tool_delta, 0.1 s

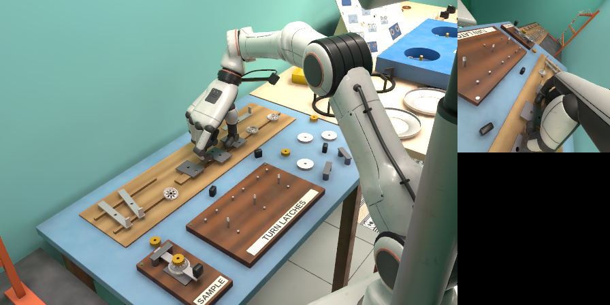R -58 721 1022, -1 100 0, -65 -1 -76, 28, tips 23 32 155, 23 101 156, 9 62 105, -14 57 94, -30 55 85. Base. Camera 736, -2 57 82, 100 4 0

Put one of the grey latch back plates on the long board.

R500500503500500500501t500500500i500501500m500500500r500500500l500500500
